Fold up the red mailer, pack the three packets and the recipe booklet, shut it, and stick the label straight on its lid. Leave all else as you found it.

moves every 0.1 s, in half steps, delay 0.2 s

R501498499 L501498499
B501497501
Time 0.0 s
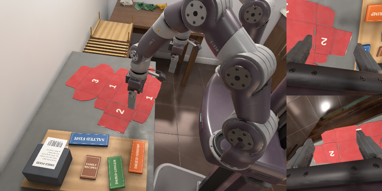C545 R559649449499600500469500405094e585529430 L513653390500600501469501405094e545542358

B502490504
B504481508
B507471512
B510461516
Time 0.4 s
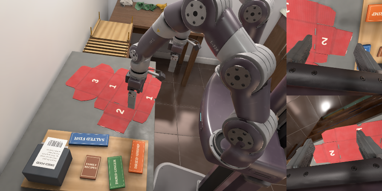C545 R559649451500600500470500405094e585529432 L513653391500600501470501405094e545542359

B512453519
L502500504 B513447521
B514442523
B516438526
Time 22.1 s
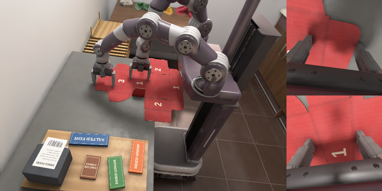C545 R519691468500600500600500495094e542569478 L471691450502600500400502505094e521591432

L517474499
L523470499
L530466500
L541466499
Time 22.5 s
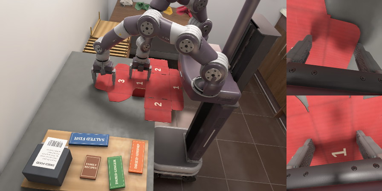C545 R519691468499600500600501495094e543569478 L471687450502600500400502505094e522588432

L549470498
L555476498
L558484498
L559494496
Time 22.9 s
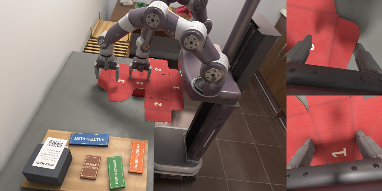C545 R519691468500600500600500495094e542569478 L476679450501600500400501505094e527578431

L555504498500500494500
L537516498500500503500
L514528499500502516476
L493534499500502524500
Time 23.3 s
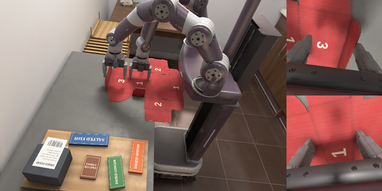C545 R519691468500600500600500495094e542569478 L486675449500600500400500504094e533570430

L479536500500502527460
Re494512498 L470540500500500524472e488520511
L467544501500500518471e481528510
Re490510494 L475544502500502506500e483528507
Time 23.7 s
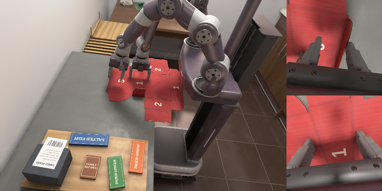C545 R519691468499600500600501495094e542569478 L484677449478597501403478504045e537567431

L489550501500502494483e478534507
Re494508495 L494550500e474530509
R493502502 L487504502500500500505
hold
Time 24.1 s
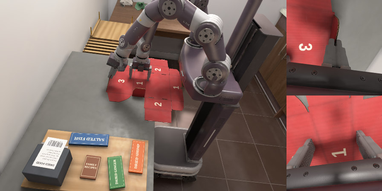C545 R519691468499600500600501495094e541569478 L479675450465594502407465504000e538567431

hold
hold
hold
hold
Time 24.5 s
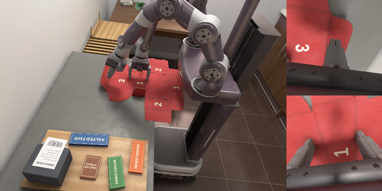C545 R518691468499600500600501495094e542569478 L477676450465594502407465504000e538568431

hold
L522494469507464493508
L545488441512430487519
L560486435513416485500
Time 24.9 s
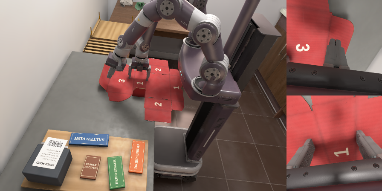C545 R518691468499600500600501495094e542569478 L477676450465594502406465504000e538568431

L569490446513414482513
L578492460513412482500
L585494471513414482508
L589502478513414482500
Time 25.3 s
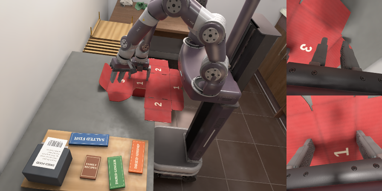C545 R518691468499600500600501495094e542569478 L488673438476597495417477449032e542562426

L588510485513414482500
L584524489513420482500
L578534494512432484500
L561534498508460491500
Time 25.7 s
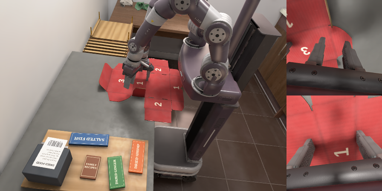C545 R518691468499600500600501495094e542569478 L506674433492600496463493407040e548558423

L541526499503486497460
L523512499
L510504501
hold
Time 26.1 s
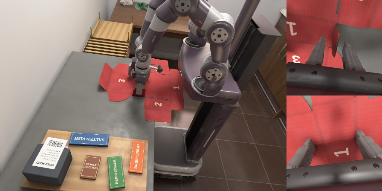C545 R518691468499600500600501495094e542569478 L519680432500600500494500400028e547560422

L503500500
hold
hold
R501500501 L504498498
R497496500 L500498500
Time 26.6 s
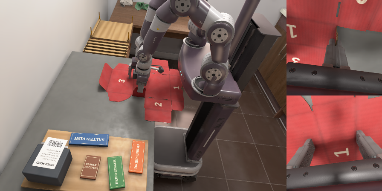C545 R518691468499600500600501495094e542569478 L520681432500600500494500400002e547560422

R473496503 L476498503
R448498505 L448498505
R434500505 L434498505
R432500507 L431498506
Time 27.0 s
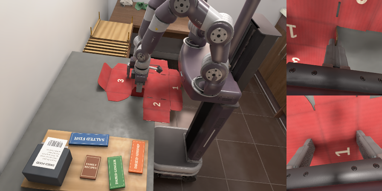C545 R515691468500600500600500495094e541569479 L516681432500600500494500400002e546560422

R434498505 L434498505
R437498505 L434500505
R435498507 L434500505500498503500
R434498505 L435498504
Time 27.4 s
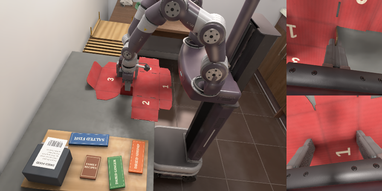C545 R499691469500600500600500495094e535574481 L501681433501600500494500400002e540565422

R448500505 L448498505
R466500502 L463498502
R489504501 L483498501
R506512500500500500500 L496498502500500500528
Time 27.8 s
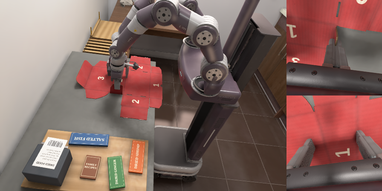C545 R487691470500600500600500495094e530579483 L489681434500600500494500400002e533570422

R511514499
R510518501 L508496499
R510522501 L542496495501498501500
R510524501 L576498490501498501522
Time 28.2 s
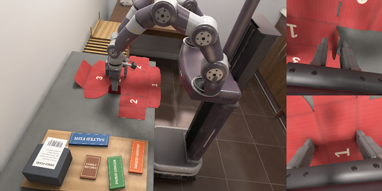C545 R486691470499600500600501495094e529580483 L487681434500600500494500400030e532571423

L586502478503500500500
R510526501 L580508461503500497521
L557514438501500499500
L533518420501500499521
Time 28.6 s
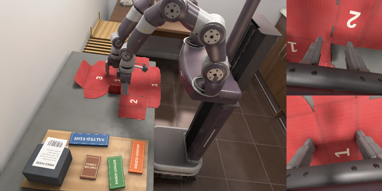C545 R486691470500600500600500495094e529581483 L502681431499600502495502400067e538565421

L520520411501500499500
L513520413503500500500
L510516429
L507510447501500499500
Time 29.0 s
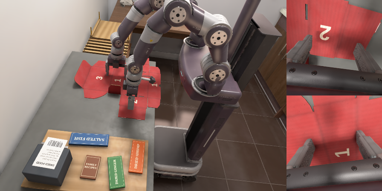C545 R486691470499600500600500495094e529581483 L510685413500600504495504400094e540564411

L503504473
hold
L500500500
hold
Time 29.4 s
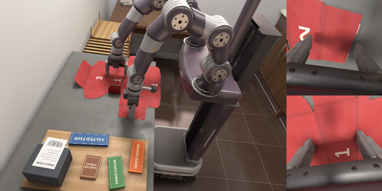C545 R486691470500600500600500495094e529581483 L511687404500600505495505400094e539566403

hold
hold
L499504499500502500500
L497510497
L497514497500502500500
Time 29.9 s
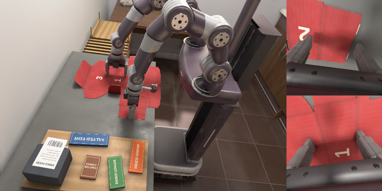C545 R486691470500600500600500495094e529581483 L511687404500600505495505400094e539566403

L499514501
L500514503
L499514504
L499508507
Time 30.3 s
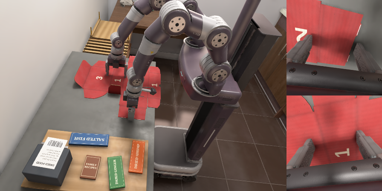C545 R486691470500600500600500495094e529581483 L511690404500600505493505400094e537568403

L501504511
L501504514500500500500
L501502517
hold
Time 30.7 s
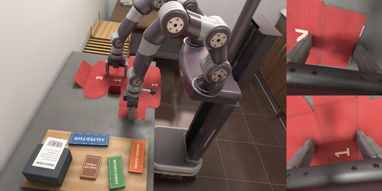C545 R486691470500600500600500495094e529581483 L511691405500600504494504400094e536569404

hold
L499492510
L501482508
L499474510
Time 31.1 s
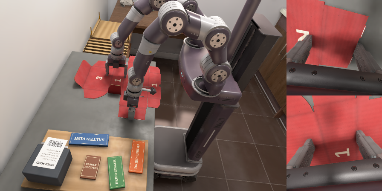C545 R486691470500600500600500495094e529581483 L511692405500600503494503400094e536569405

L500468516506500500500
L500460521508500499500
L500456530511502499500
L501456541514502499500
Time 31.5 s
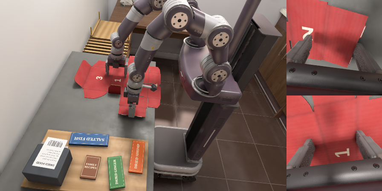C545 R486691470500600500600500495094e529581483 L511686406500600504494504400094e539566405

L504458549515500498500
L514460550513500498500
L530464548508506499500
L547482547503522503500
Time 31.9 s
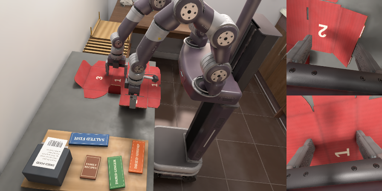C545 R486691470500600500600500495094e529581483 L511675413500599511494511401094e545559407

L551500548499542504500
L553512549495564506500
L553516549492578509500
L553516549491584510500
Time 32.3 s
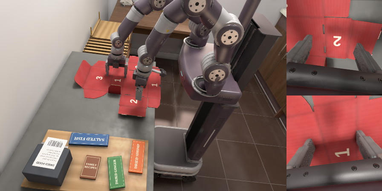C545 R486691470500600500600500495094e529581483 L521673423500599510472510405094e553555412

L551514551492586512500
L551516551492586512500
L548520548489586512500
L539534540491584510500
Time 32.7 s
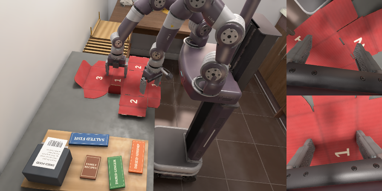C545 R486691470500600500600500495094e529581483 L532676434496600504421499439094e558554421

L530550532492580509500
L518550519493560507500
L506542505498536506500
L499534501500516503500
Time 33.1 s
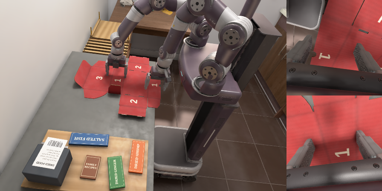C545 R486691470500600500600500495094e529581483 L541685443489599500401489495094e564560428

L496526499
L492514501
L486504501
L483500501
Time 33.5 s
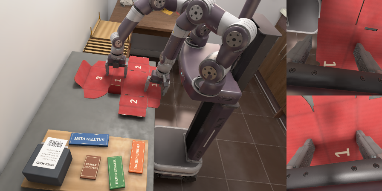C545 R486691470499600500600501495094e529581483 L541692443487599500401487506094e566568428

L482500500
L487500499
hold
hold
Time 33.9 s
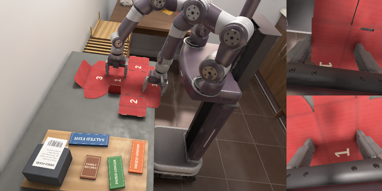C545 R486691470499600500600501495094e529581483 L538692443487599500401487506094e563569429

L490488502
L490474502
L487464502500502500500
L479460503
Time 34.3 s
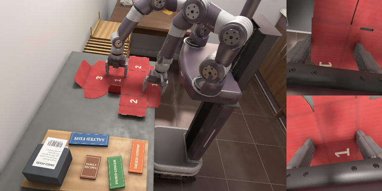C545 R486691470499600500600501495094e529581483 L538691443488599500401488506094e562568429

L470456503500500500500
R511526499501500499500 L461454505501500499491
L452460509501500499500
L444468512501500501484
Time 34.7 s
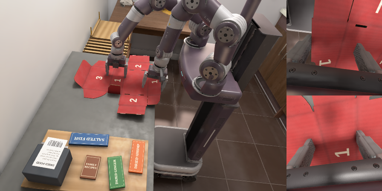C545 R485691470499600500600501494093e529581483 L536682442491600500401491507092e559560430

L444482509
L445494505501498501479
L448504505
L455514503500498503490
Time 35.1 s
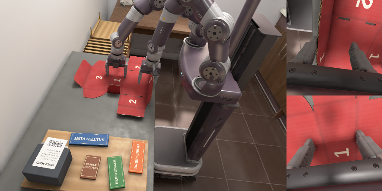C545 R485691470499600500600501494093e529581483 L526677444492600500401492507056e553555431

L460524502
L466530502
L475532502
L480530501
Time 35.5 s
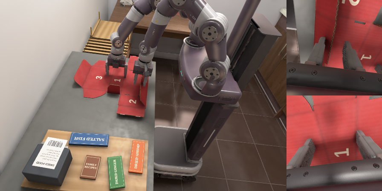C545 R485691470499600500600501494093e529581483 L518681444492600500401492506041e547558431

L483530501
L484532500
L487530499
L490524499
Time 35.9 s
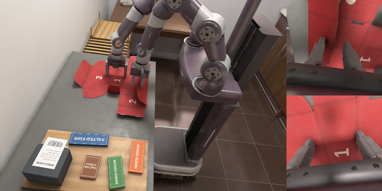C545 R485691470499600500600501494093e528581483 L515683445493600500400493507041e542562432

L501506499
L515484498
L538466496500500497500
L558454492499500492500
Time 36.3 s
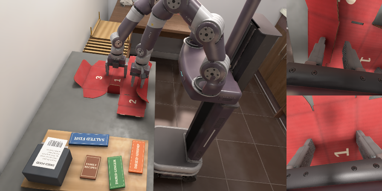C545 R485691470499600500600500494093e529581483 L516683445493600500400493507040e542562432

L568452480499500489500
L572456464499500486490
L565466445499500486500
L557478430499500489473
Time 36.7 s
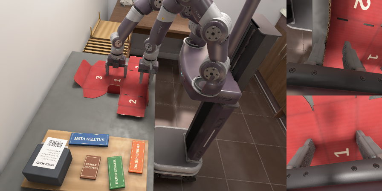C545 R485691470500600500600500494093e529581483 L528674442499600500400499507040e551554429

L553488422498500490500
L552496420498500490500
Re494514495 L556504427498500490500e519498461
L556510440498500493500
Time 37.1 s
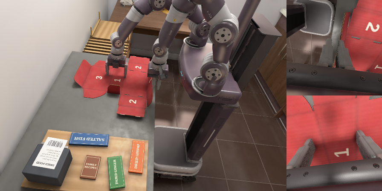C545 R485691470500600500600500494093e529581483 L540670427506600500400506507013e558548420

L539508465
hold
hold
hold
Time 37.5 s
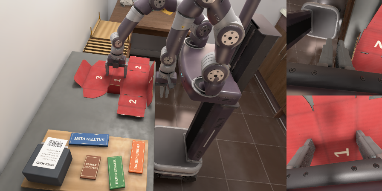C545 R485691470499600500600500494093e529581483 L548671416510600500401510507013e561547413

hold
hold
L500500497
L500502494
hold
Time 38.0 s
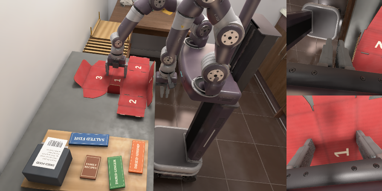C545 R485691470499600500600500494093e529581483 L549671417510599499401510507013e561547413

L500500500
hold
hold
L491528495
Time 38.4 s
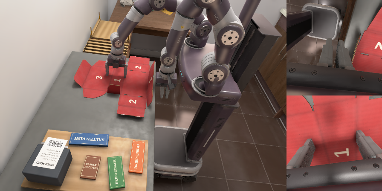C545 R485691470499600500600500494093e529581483 L549672416510599499401510507013e561547413

L483558493501502499500
L486574495
L489574498499502501500
L469546502499502504500
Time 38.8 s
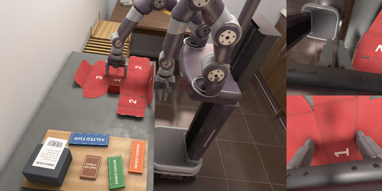C545 R485691470499600500600501494093e529581483 L547678415511599499401511507013e553552413

L442516505500502506507
L444502503500500506500
L456500501500500506515
L468500503
